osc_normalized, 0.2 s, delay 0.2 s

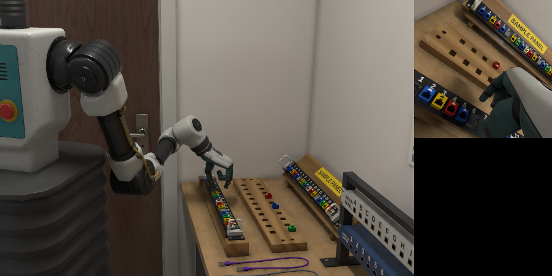R 501 -347 72, 1 1 -100, 41 -91 -1, 14, tips 15 27 124, 15 68 126, 7 43 74, -10 40 66, -21 39 60. Base. Camera -981 -706 677, 93 25 -28, 26 -96 1

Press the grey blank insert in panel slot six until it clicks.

[-0.006, -0.098, 0.062, 0.016, -0.017, 0.000, 0.65, 0.000, 0.000, 0.000, 0.000, 0.000, 0.000, 0.000, 0.000, 0.000, 0.000, 0.000, 0.000, 0.000, 0.000, 0.000, 0.000, 0.000, 0.000]
